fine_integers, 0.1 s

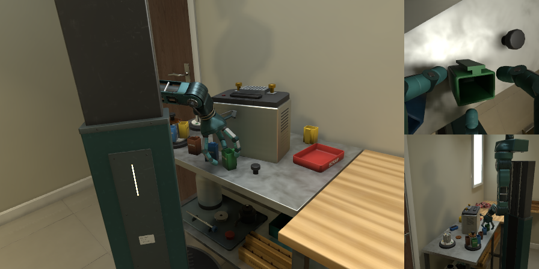R -25 -291 47, -27 -28 -92, -95 26 20, 72, tips 0 -44 153, 38 22 152, -38 22 153. Base. Camera -878 -137 470, 93 -9 -36, -12 -99 -9
-2500,-29088,4664,17013,-21482,773,7191,0,-4423,15250,3833,2213,15222,-3835,2214,15260,0,0,0

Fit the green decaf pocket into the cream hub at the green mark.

-2506,-29120,4679,17004,-21484,775,6440,0,-3823,15250,3333,1913,15222,-3335,1914,15260,-25,0,1
